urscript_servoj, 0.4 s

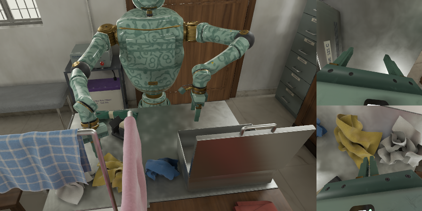R joints 82 24 -71 49 94 -82 17, 705 -229 79, 31 12 -94, 49 -87 5, 6. L joints 108 47 -113 110 109 -77 -5, 483 206 98, 9 -8 -99, -100 0 -9, 90. Torso joints 291. Base. Camera 1322 26 769, -81 0 -59, 2 100 -3
servoj([1.4399, 0.4109, -1.2470, 0.8525, 1.6343, -1.4332, 0.2980]) # right
rq_move(241) # right
servoj([1.8821, 0.8208, -1.9763, 1.9210, 1.9044, -1.3481, -0.0948]) # left
rq_move(47) # left
set_torso([0.291])
set_base([0.000, 0.000, 0.0000])

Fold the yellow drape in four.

servoj([1.4391, 0.3856, -1.2373, 0.8086, 1.6337, -1.4571, 0.0237]) # right
rq_move(228) # right
set_base([0.000, 0.000, -0.0001])
